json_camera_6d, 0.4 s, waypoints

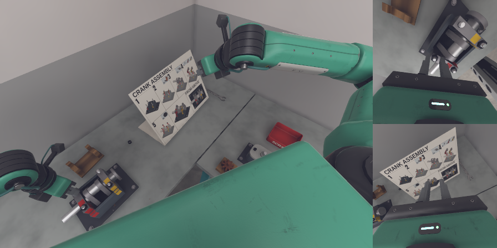R 61 -190 539, -36 -7 93, 86 -42 30, 25. L -391 227 515, -1 59 81, 96 23 -16, 25. Base. Head -22 54. Camera 682, 0 -59 -81
{"right": {"position": [0.061, -0.190, 0.539], "rotation": [-0.369, -0.905, -0.210, 0.857, -0.419, 0.299], "gripper": 0.025}, "left": {"position": [-0.391, 0.227, 0.515], "rotation": [0.280, -0.777, 0.564, 0.960, 0.229, -0.160], "gripper": 0.025}, "base": [0.000, 0.000, 0.000], "head": [-0.384, 0.942]}

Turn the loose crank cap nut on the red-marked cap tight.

{"right": {"position": [0.061, -0.190, 0.540], "rotation": [-0.368, -0.906, -0.210, 0.857, -0.418, 0.300], "gripper": 0.025}, "left": {"position": [-0.390, 0.232, 0.521], "rotation": [-0.573, -0.664, 0.480, 0.819, -0.462, 0.339], "gripper": 0.025}, "base": [0.000, 0.000, 0.000], "head": [-0.385, 0.942]}
